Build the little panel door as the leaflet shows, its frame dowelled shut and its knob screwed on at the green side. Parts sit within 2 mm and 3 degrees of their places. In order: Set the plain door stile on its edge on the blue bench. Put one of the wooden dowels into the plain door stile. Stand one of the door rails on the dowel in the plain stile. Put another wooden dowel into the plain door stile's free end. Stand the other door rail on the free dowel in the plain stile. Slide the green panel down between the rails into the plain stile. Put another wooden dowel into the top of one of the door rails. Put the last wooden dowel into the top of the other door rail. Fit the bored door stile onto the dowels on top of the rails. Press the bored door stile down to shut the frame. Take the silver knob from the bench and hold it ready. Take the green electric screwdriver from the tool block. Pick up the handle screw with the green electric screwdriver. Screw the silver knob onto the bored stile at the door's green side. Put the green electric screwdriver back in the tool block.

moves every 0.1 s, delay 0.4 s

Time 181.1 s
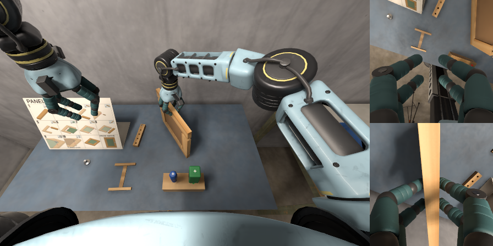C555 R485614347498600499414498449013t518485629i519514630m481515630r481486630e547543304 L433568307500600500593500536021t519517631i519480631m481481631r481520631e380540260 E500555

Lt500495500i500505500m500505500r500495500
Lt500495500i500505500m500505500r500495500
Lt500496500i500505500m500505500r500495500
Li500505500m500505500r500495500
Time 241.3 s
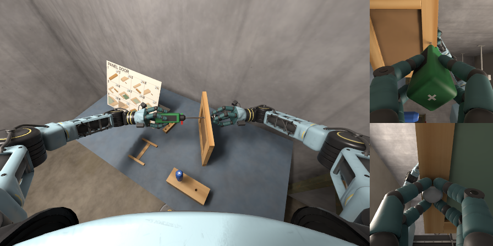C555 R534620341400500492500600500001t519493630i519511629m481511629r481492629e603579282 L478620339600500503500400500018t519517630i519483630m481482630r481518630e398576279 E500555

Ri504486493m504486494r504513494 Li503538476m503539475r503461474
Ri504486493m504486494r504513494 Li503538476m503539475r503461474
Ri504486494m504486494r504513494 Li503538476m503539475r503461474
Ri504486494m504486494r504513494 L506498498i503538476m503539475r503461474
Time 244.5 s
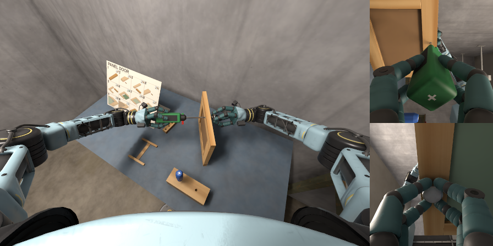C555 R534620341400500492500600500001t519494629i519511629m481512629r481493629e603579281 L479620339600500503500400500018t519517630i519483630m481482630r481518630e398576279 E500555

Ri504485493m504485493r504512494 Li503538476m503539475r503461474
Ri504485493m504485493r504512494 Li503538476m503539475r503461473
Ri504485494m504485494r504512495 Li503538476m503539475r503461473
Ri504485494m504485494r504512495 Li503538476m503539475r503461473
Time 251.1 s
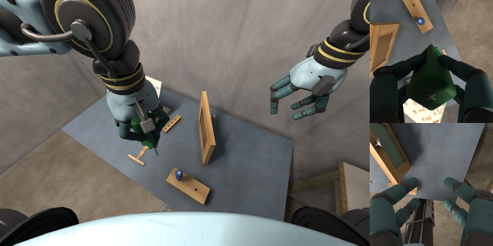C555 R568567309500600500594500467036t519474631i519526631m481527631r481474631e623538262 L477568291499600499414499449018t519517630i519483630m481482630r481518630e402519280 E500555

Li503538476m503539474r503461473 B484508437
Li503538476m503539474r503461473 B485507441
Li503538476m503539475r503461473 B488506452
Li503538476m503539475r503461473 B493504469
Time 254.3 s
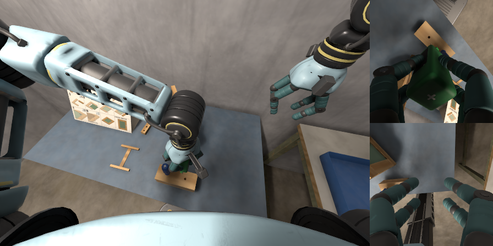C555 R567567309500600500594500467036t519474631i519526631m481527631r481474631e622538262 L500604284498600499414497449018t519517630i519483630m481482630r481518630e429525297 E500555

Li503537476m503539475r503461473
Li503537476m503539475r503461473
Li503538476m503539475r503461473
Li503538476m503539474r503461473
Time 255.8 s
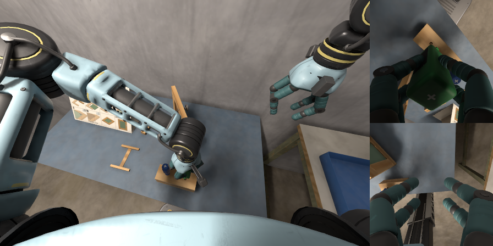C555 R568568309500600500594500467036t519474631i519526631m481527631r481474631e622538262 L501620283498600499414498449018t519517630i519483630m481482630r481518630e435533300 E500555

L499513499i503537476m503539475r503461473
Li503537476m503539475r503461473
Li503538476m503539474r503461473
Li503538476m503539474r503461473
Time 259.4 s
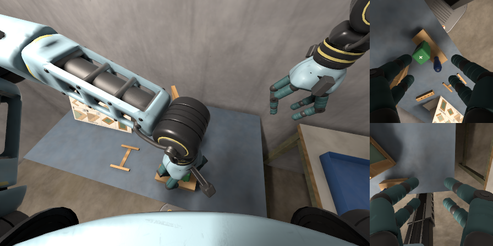C555 R567568309500600501594500467036t519474631i519526631m481527631r481474631e622538262 L498595275499600499423498436056t519536631i519464631m481464631r481536631e429521295 E500555

L445477524501433501500e445502457
L445477524501433501500e450506456
L445477524501432501500e456510457
L445477525500432501500e461513459
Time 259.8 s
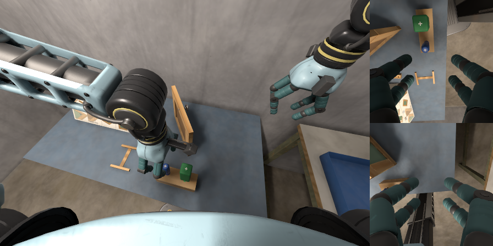C555 R568567309500600501594500467036t519474631i519526631m481527631r481474631e623538262 L483588282500600499478499402056t519536631i519464631m481464631r481536631e411517285 E500555

L445477525500432501500e467514462
L445477525500433501500
L445477525501433501500
L445477525501433501500
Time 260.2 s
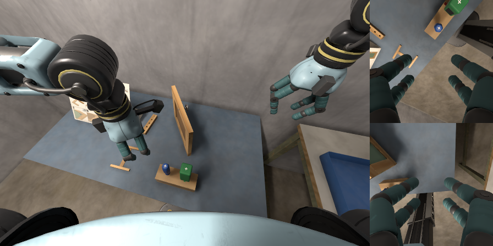C555 R568567309500600500594500467036t519474631i519526631m481527631r481474631e623538262 L466581290500600500548500413056t519536631i519464631m481464631r481536631e394519271 E500555

L446478524501434501500
L452480521500442501500e490509482
L461484517500452501500
L474489511500468501500
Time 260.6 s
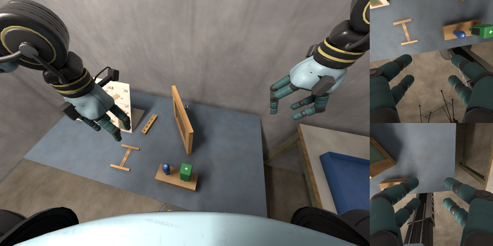C555 R568567309500600501594500467036t519474631i519526631m481527631r481474631e623538262 L449574298501600500594499467056t519536631i519464631m481464631r481536631e384524260 E500555

hold
hold
hold
hold
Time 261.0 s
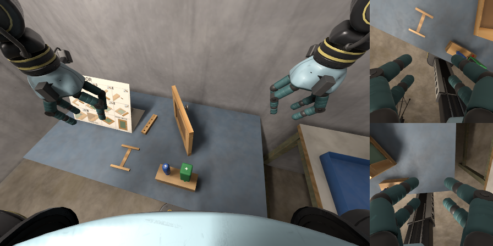C555 R568567309500600500594500467036t519474631i519526631m481527631r481474631e623538262 L434568305501600500596499527056t519536631i519464631m481464631r481536631e380529253 E500555

hold
hold
L500499499
L501499499
hold
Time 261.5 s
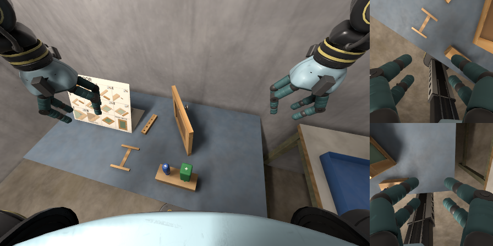C555 R568567309500600500594500467036t519474631i519526631m481527631r481474631e623538263 L432567306500600500593500536056t519536631i519464631m481464631r481536631e380529252 E500555

hold
hold
hold
hold
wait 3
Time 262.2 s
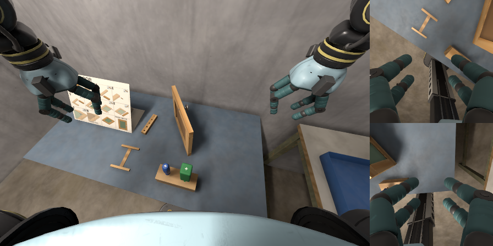C555 R568567309500600500594500467036t519474631i519526631m481527631r481474631e623538263 L432567306500600500593500536056t519536631i519464631m481464631r481536631e380529252 E500555

hold
hold
hold
hold
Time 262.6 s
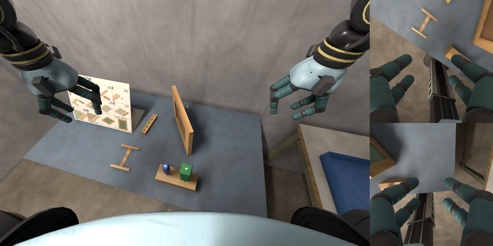C555 R568567309500600500594500467036t519474631i519526631m481527631r481474631e623538263 L432567306500600500593500536056t519536631i519464631m481464631r481536631e380529252 E500555

hold
hold
hold
hold
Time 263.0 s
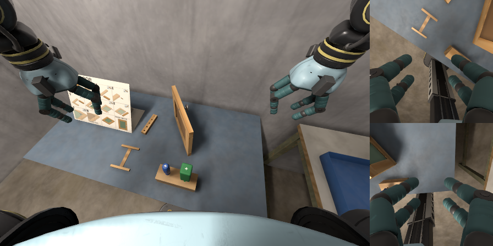C555 R568567309500600500594500467036t519474631i519526631m481527631r481474631e623538263 L432567306500600500593500536056t519536631i519464631m481464631r481536631e380529252 E500555

done
